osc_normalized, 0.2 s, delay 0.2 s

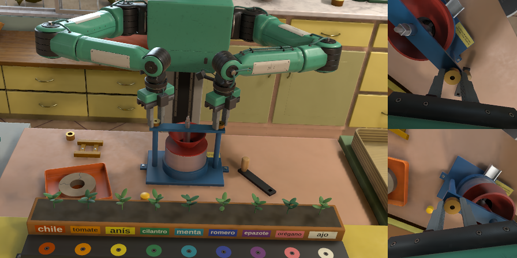R 571 -109 973, 1 1 -100, -63 77 0, 29. L 571 99 973, -1 0 -100, -64 76 1, 29. Base. Camera 1823 -75 1791, -83 6 -56, 3 100 6

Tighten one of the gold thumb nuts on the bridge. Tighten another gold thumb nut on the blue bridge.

[0.000, 0.000, 0.000, 0.000, 0.000, -0.658, 1.00, 0.000, 0.000, 0.000, 0.006, -0.004, -0.659, 1.00, 0.000, 0.000, 0.000]
